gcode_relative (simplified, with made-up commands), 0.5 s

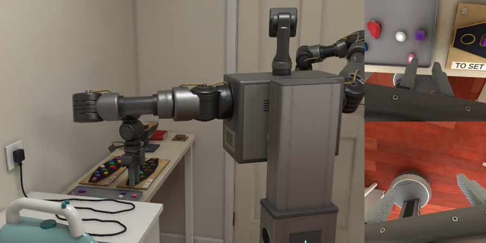R 513 -319 223, 0 0 -100, 0 -100 0, 110. L 298 487 60, 1 0 -100, 83 -56 1, 27. Base. Camera -1220 582 679, 95 -18 -24, -19 -98 -2

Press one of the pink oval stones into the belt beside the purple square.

T2 G91 G1 X-23.9 Y5.2 Z-25.1 A0.4 B0.0 C-2.3 S26.9
